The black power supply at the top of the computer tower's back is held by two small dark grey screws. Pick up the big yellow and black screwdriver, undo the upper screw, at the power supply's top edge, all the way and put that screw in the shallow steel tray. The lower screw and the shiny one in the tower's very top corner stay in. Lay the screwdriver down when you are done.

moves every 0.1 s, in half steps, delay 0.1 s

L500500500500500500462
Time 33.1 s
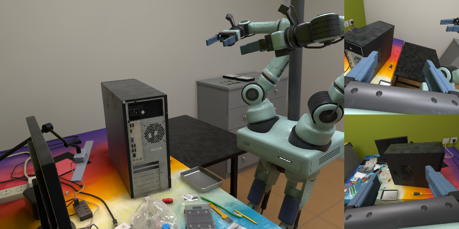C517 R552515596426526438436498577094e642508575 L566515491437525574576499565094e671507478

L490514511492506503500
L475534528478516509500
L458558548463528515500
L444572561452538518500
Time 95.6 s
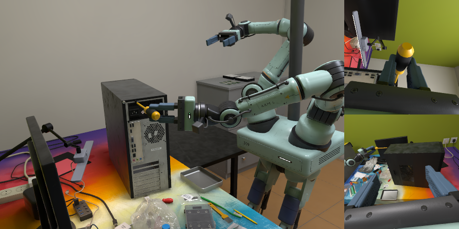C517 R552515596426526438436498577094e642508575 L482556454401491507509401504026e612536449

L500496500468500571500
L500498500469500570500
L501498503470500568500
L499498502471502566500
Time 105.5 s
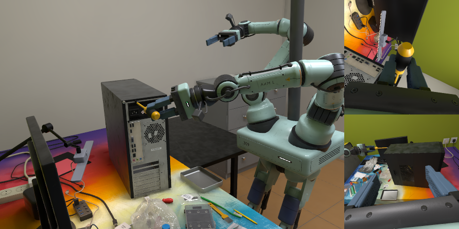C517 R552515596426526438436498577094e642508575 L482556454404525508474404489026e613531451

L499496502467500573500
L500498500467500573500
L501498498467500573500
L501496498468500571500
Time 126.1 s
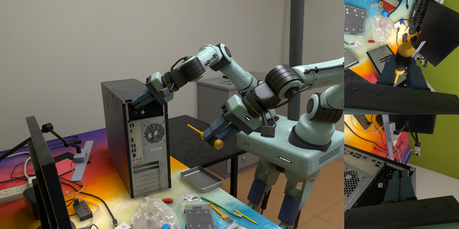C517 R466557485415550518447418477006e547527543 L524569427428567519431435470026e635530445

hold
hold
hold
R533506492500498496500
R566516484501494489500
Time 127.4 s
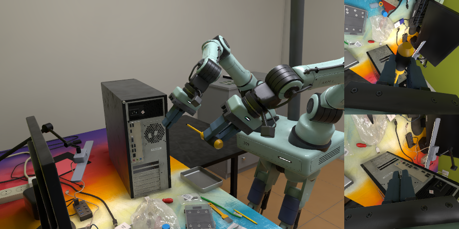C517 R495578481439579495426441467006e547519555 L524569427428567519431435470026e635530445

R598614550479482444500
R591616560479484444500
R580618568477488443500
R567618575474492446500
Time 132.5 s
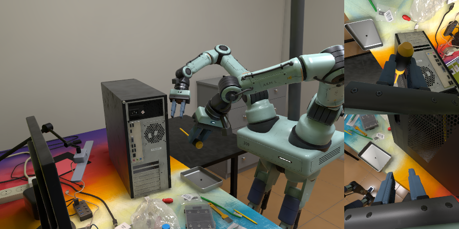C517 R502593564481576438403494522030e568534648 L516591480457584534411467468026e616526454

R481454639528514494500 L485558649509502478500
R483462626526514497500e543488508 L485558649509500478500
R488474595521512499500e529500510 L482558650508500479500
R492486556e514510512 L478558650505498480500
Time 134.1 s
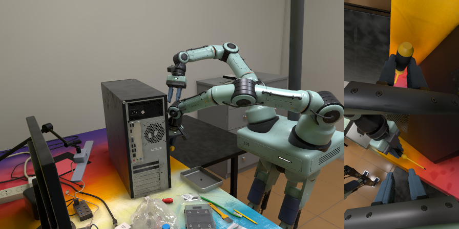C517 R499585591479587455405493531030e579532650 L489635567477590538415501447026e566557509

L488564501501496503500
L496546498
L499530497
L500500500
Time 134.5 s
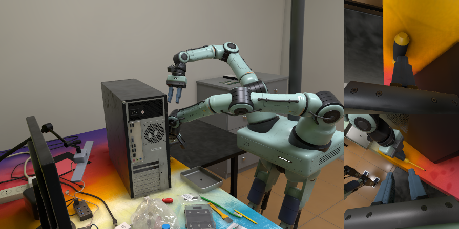C517 R499584591479587455405493531030e579532650 L487644568474589538417500444000e564566513

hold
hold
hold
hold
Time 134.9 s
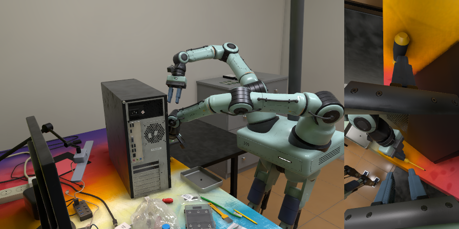C517 R499585591479587455405493531030e579532650 L487644569475589538417500444000e564566514

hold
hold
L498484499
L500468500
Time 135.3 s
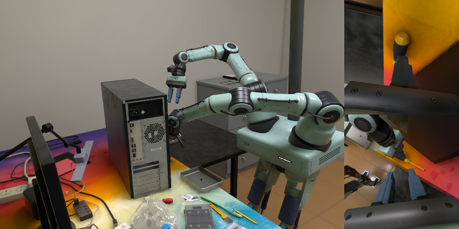C517 R499585591479587455405493531030e579532650 L487644569475589538417500444000e564566514

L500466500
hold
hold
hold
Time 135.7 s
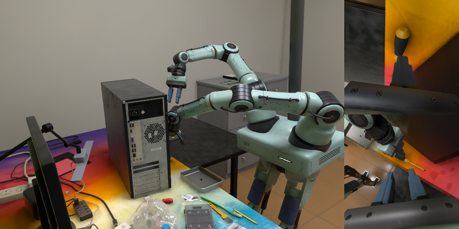C517 R499585591479587455405493531030e579532650 L487639568475589538417500444000e564563513

hold
L510474494500500500540
L522448487500500500540
L534416477500500500540
L543404473500500500516
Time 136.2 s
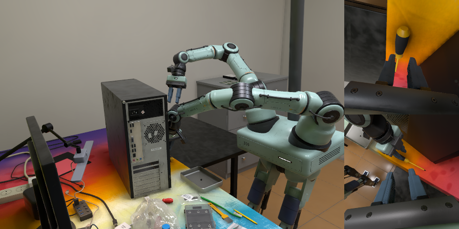C517 R499585591479587455405493531030e579532650 L488638568475589538417500444027e565559511

L547396470
L546398472
L542406474
L535422480
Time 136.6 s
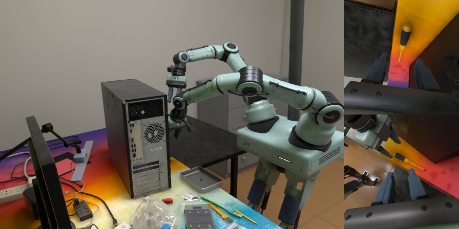C517 R499585591479587455405493531030e579532650 L495620563474589538417499444055e570543504

L525450486
L513474493
hold
hold
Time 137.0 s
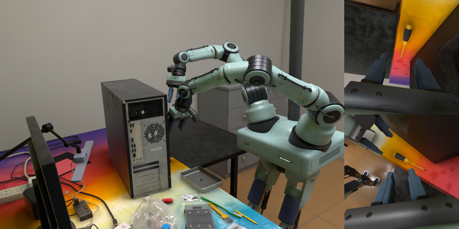C517 R499585591479587455405493531030e579532650 L500609560475589538417500444055e575535500

hold
hold
hold
hold
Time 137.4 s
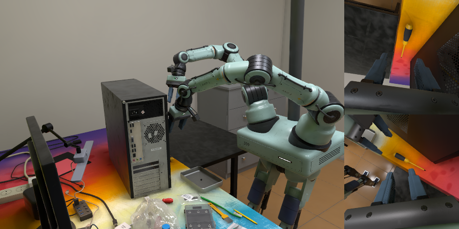C517 R499585591479587455405493531030e579532650 L500609560475589538417500444055e575535500

hold
hold
hold
hold
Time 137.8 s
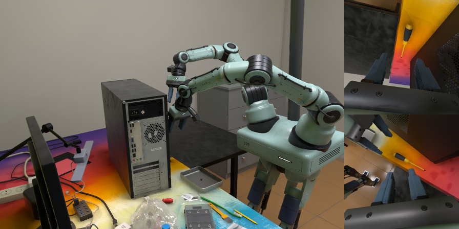C517 R499585591479587455405493531030e579532650 L500609560475589538417500444055e575535500

done
